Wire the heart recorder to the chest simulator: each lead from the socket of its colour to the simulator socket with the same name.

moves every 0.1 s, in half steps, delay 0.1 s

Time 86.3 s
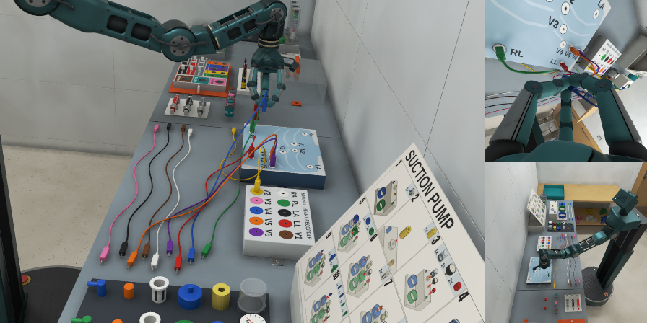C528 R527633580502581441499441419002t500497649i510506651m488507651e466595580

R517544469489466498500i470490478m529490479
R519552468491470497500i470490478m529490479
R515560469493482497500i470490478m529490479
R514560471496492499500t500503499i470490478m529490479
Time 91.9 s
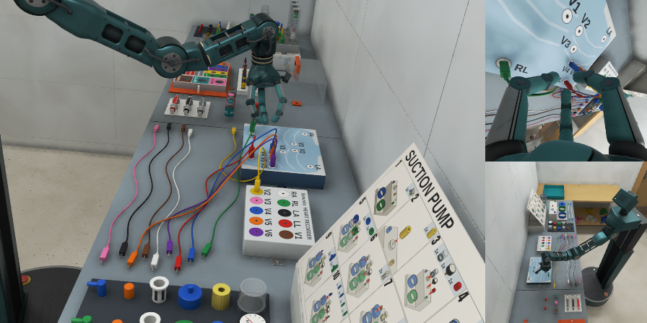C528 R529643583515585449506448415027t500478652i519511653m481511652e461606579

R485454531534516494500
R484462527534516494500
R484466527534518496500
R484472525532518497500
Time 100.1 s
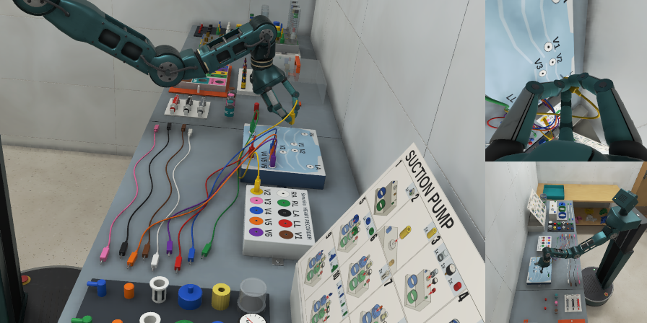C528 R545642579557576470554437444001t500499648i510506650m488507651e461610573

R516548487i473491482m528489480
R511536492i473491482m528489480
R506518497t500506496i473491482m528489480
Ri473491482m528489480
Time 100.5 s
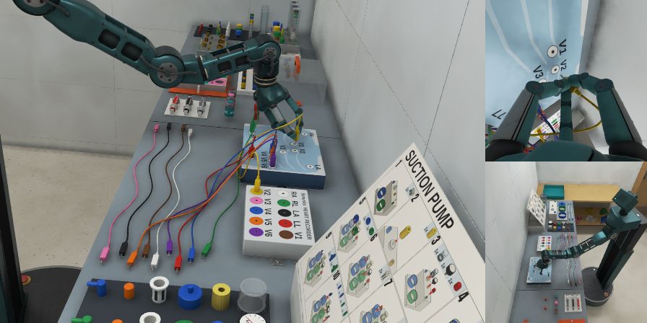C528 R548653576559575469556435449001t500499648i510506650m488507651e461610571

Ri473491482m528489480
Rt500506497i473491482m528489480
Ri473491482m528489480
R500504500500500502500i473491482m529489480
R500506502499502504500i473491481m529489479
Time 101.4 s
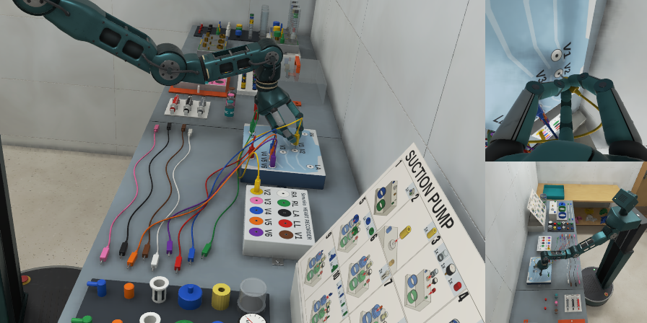C528 R549655576557576468557436448001t500499649i510506650m488507651e462609572

R500508500i472491481m529490480
R500506500i472491481m529489479
R500508500i472491481m529489479
R500510500i472491481m529490480
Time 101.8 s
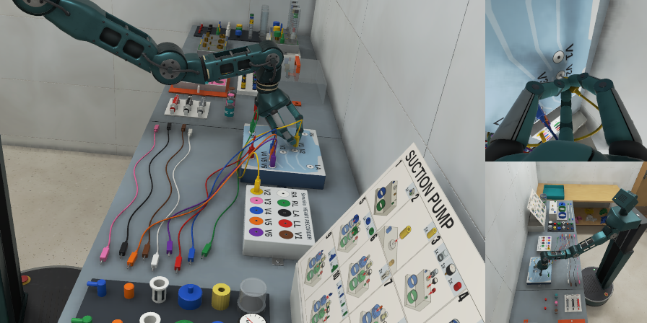C528 R549657576556576468558436448001t500499649i510506650m488507651e462608572

Rt500504498i472491481m529490480
Ri472491481m529490480
Ri472492481m529490480
Ri472492481m529490480
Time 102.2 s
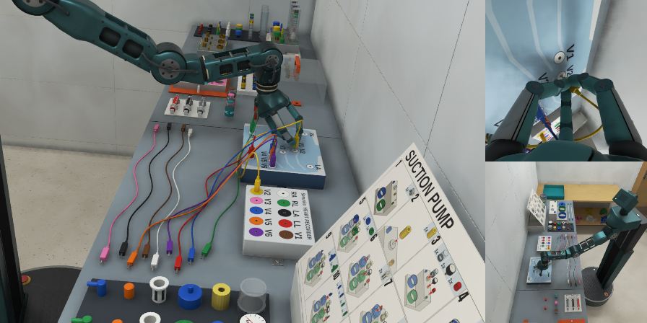C528 R549657576556576468557436448001t500499649i510506650m488507651e462608572

Ri472492481m529490480
R500510500i472492481m529490480
R500514500i471492480m529490479
R500518500t500503498i471492480m529490479
R502520498i472492481m529490480
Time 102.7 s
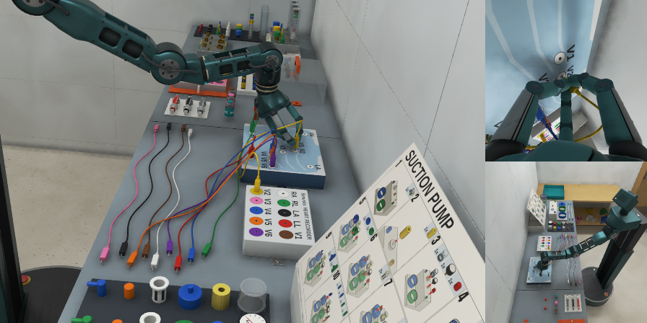C528 R549658576557576468557436448001t500499649i510506650m488507651e462608572

R502520498i473493482m529490480
R502524498i473493482m529490480
R504528497i472493482m529490480
R504530497t500502500i472493482m529490480
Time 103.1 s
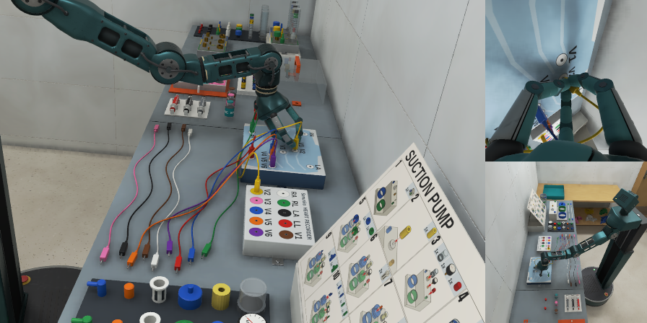C528 R549659576557576468557436448001t500499648i510506650m488507651e462608572

Rt500512492i478487484m523487484
R504522497
hold
hold
R502516498
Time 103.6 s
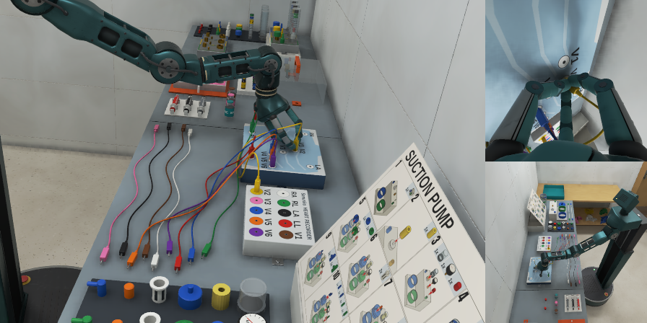C528 R549660576557576468557436449001t500500647i510506650m488507651e462608572

R502510498t500508495i483490489m519489488
R502504500t500502499i494496497m507496497
R500500500t500499500i501500500m499500500
R500500500t500498500
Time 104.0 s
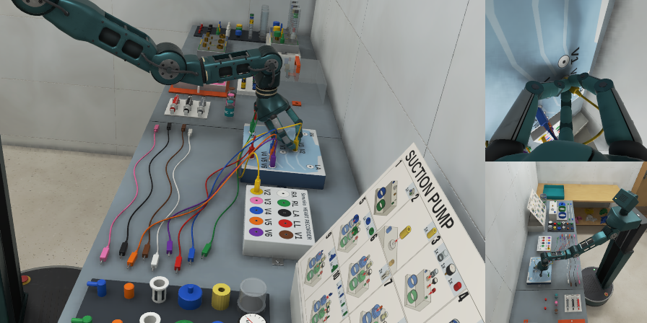C528 R549660576556576468557436449002t500500648i511506650m487507651e462608572

Rt500498500i501501500m499501500
Rt500498500i501501500m499501500
R500498500t500496500i503502499m497502499
R496496503t500497500
R491492506t500497501i502501500m498501500
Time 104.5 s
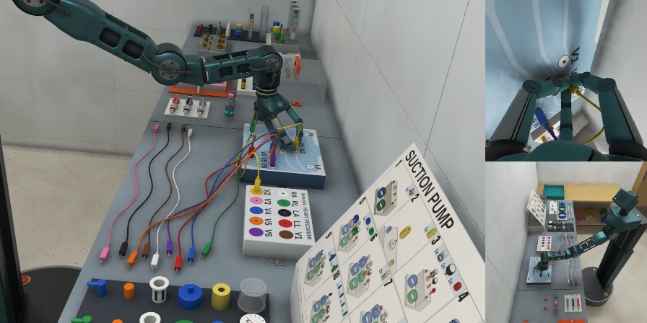C528 R549660576556576468558436448008t500496648i513508651m485509651e462608572

R483486509t500491502i502501501m499501501
R478476512502502500500t500489504i501501502
R466466516507506503500t500490503m501499501
R457458519511510506500t500494502
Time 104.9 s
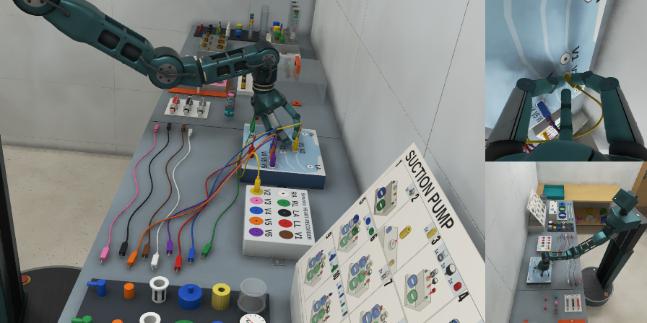C528 R545657578556577469557437448018t500487650i516509651m482510651e460612572

R453458522516516501500t500497501i500500501
R455460520517524495500
R460468517516528489500
R468474513518528487500t500499500
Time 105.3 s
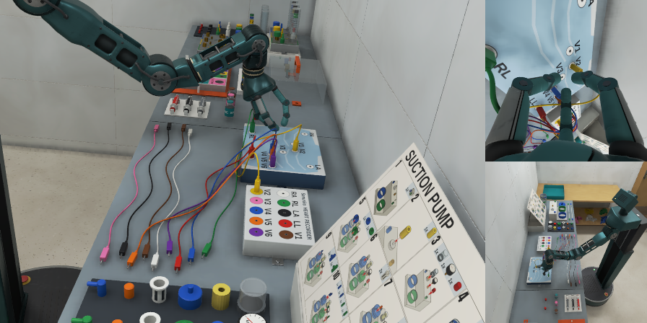C528 R536648582552580471550443435021t500482652i516509653m483510652e455617573

R467476511524522488500
R465476512531514491500
R463476510535510492500
R463476510536508496500
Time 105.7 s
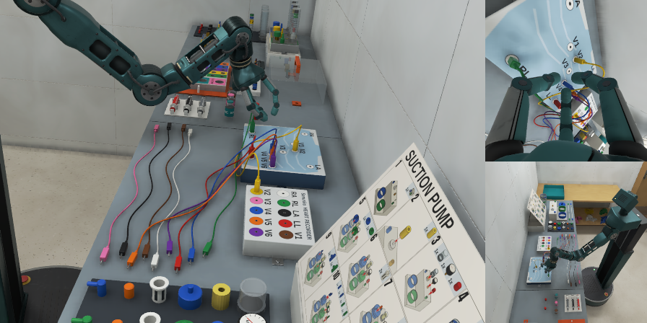C528 R528643586555580476534453419022t500481652i516509653m484509652e449624571

R458474513536508498500
R450472514535512500500
R448472517535512504500
R452474516534508511500
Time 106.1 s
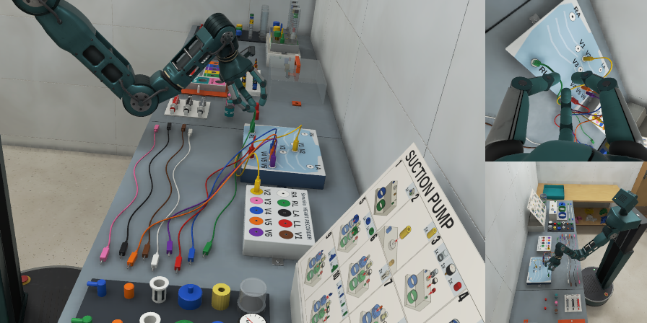C528 R519637589556583494527475407022t500481652i516509653m484509652e444630567

R454478514533506517500i501500500
R457482511530504519500
R456484513528502524500
R450486514527502526500
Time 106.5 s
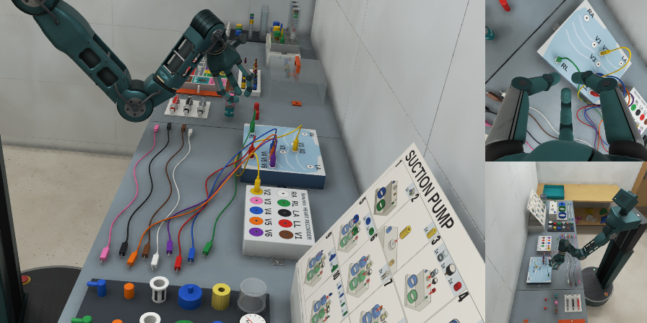C528 R509632592547587512523501403022t500481652i517510653m484509652e443632563

R442488518525500528500
R437490521523498529500
R425496525521494529500
R415504528519492529500
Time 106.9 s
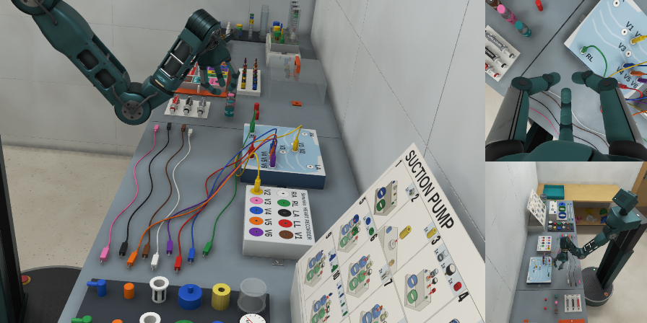C528 R496629597529591529520523405022t500481652i517510653m484509652e442633560

R410516529513494528500
R408528531507500527500
R412540529512506524500
R419550526522512521500
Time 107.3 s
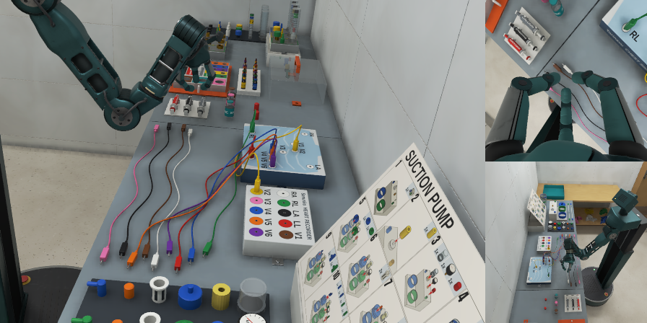C528 R477632603510592538517537408022t500481652i517510653m484509652e434638561

R426562520527516516500
R432574519525516514500
R438582518520512511500
R448586517515510508500
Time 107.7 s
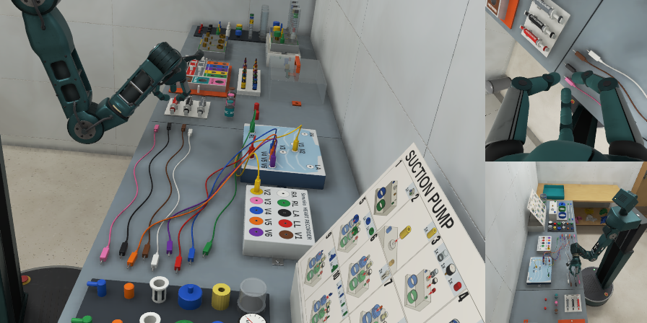C528 R460645608503585553502553415022t500481652i517510653m484509652e409648558

R460580513
R471566509
R483550507
R488536504
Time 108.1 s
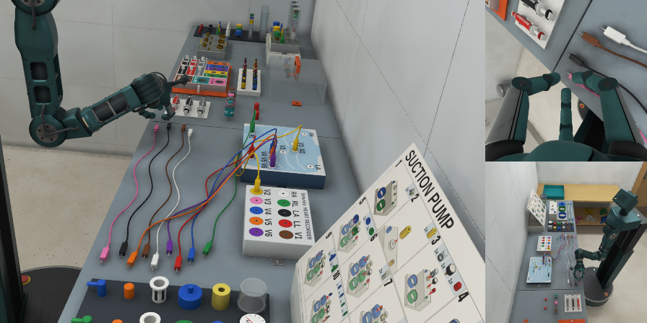C528 R451661612503581559496559419022t500481652i517510653m484509652e388651556

R494518501
R498506500
hold
hold
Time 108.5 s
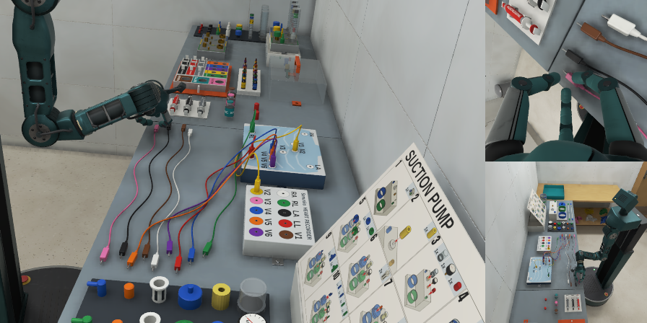C528 R449666612503581558497558419022t500481652i517510653m484509652e385650556

R502508500
R502518502
R502522502
R500522500500500502500t500502501i497498500m501499501
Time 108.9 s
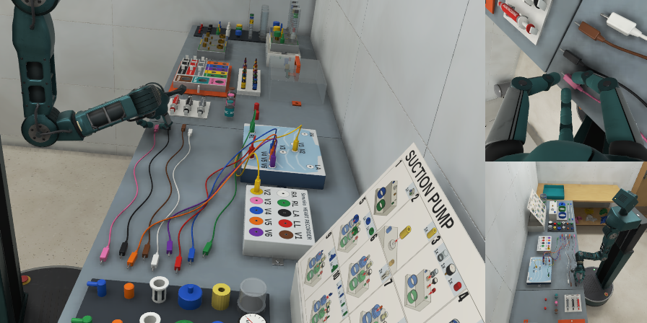C528 R450669612502581558497558419022t500481652i517510653m484509652e385650556

R500518500t500504501i495497500m503498501
R500512500t500505500m504498500
R500510500t500506499i496498500m504498500
R500512500t500506499i501501500m499501500
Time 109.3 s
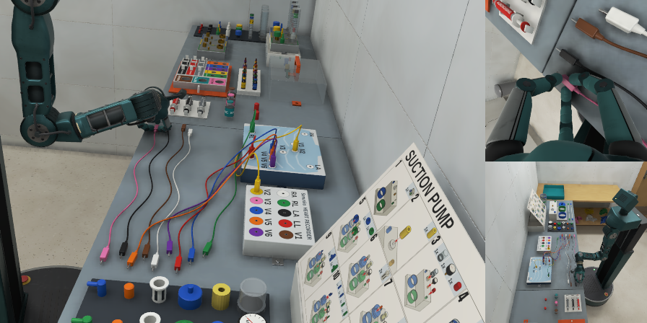C528 R450671612502581559496559419013t500485653i512507652m487508652e384650556

Rt500505500
Rt500504500
R500512500t500500501
Rt500504497i494496497m506497497
R500506500m506497498
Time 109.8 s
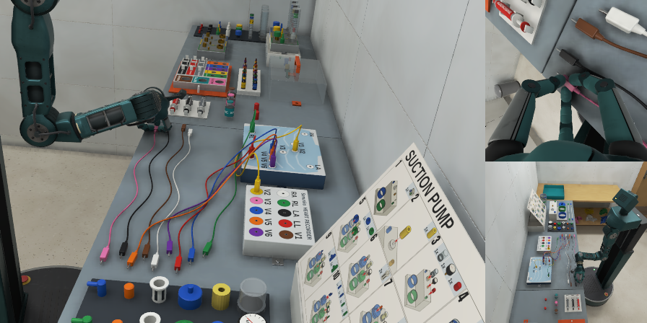C528 R450671612502581559497559420010t500490653i512507651m487508651e384650556

R500498500
R500486500t500504498
R500474500i492496497m507496497
R500468500t500502499i491495495m509495495
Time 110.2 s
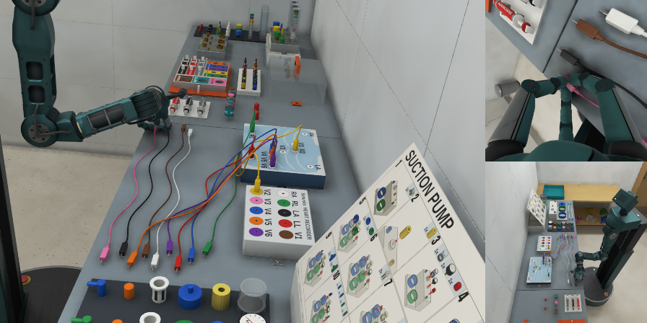C528 R450669612502581559496559419007t500493650i512507651m487507652e385650556

R500470500t500503499i490495494m510495494
R500482500i489494494m512494494
Rt500503498i488494493m512494493
Rt500504498i486493492m514493492
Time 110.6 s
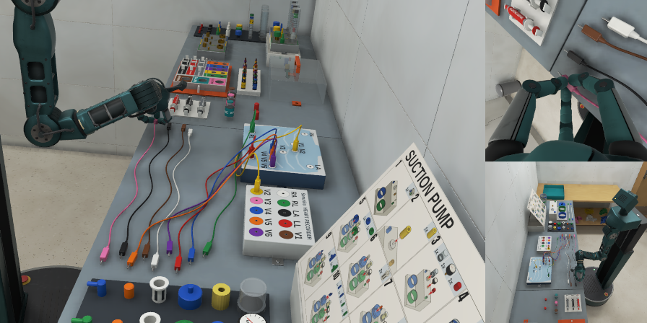C528 R450665612502581558496558419005t500494650i511507651m488507651e386651556

Rt500504498i485493492m515493492
R500498500t500504498i484493491m516493491
R508486497500500498500t500504498i483492490m517492490
R517470493498500498500t500505498i482492489m518492489
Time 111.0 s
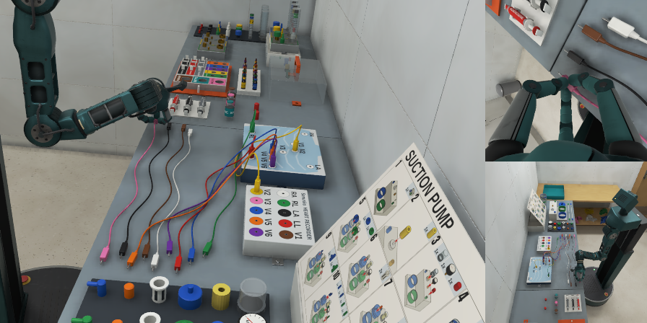C528 R450664612502581558496558419004t500496649i511506651m488507651e386651556

R531456489489500496500t500505497i480491488m519491488
R542446487480500491500t500506497i479491487m521491487
R556436483474498488500t500506496i478491486m522491486
R565432479467498485500t500506496i477490485m523490485
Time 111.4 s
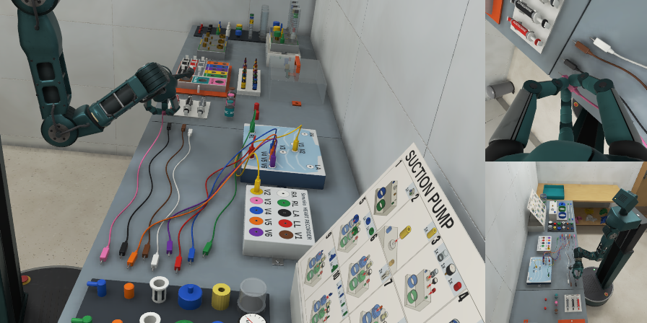C528 R457654609506586550499550414003t500496649i511506651m488507651e397650557

R571436476465496485500t500507496i476490484m524490484
R575440475467496485500i475490483m525490483
R581444472475500482500t500507496i474489482m526489482
R584450470484504476500t500508496i473489481m527489481
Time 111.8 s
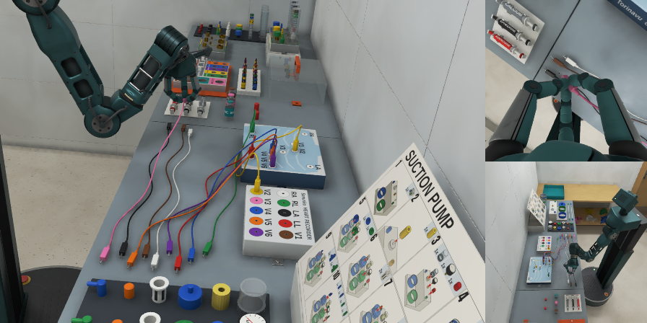C528 R473641604515595529506528404003t500497648i511506651m488507651e422644562

R586456468486510474500i473489481m527489481
R582464470484514474500t500507496i472489481m528489481
R577472473479516473500i472490480m528489480
R569480476475516474500i472490480m528489480
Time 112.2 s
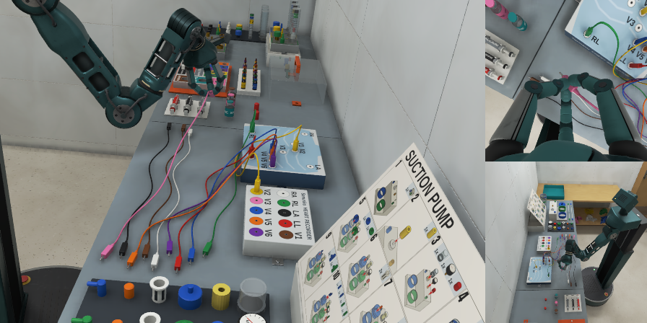C528 R492632597534593516502516401002t500498649i511506651m488507651e435637564

R563484479472510476500t500506496i472490480m528490480
R563490479470506479500i471490479m528490480
R569496476467504483500t500505497i471490480m528490481
R571500474464504488500i472491480m528491481
